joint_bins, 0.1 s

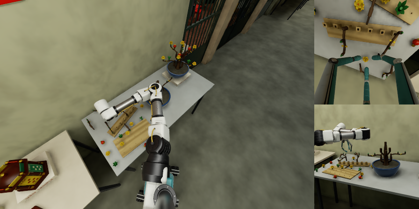R joints 65 85 -65 129 66 -88 1, 497 -480 149, 24 -23 -94, 74 68 3, 39, tips 0 -26 200, 23 13 199, -23 13 199. Torso joints 323. Base. Head -83 58. Camera 32 -80 1054, 6 -52 -85, -99 -12 0

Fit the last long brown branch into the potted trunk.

132 121 119 124 122 130 129 57 128 128 128 128 128 128 128 128 128 128 128 128 128 128 128
